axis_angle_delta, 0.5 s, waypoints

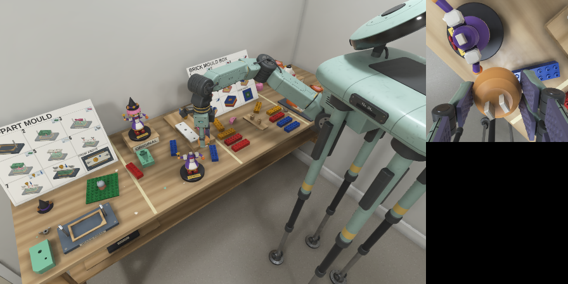R 348 539 170, -1 -1 -100, 88 -47 0, 48. Base. Camera -371 784 840, 69 -27 -67, -37 -93 -1

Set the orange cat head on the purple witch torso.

position: -1.5 6.3 0.1; rotation: 0.04 -0.05 -1.00 7.5; gripper: 4.2
base: 0.0 0.0 0.0
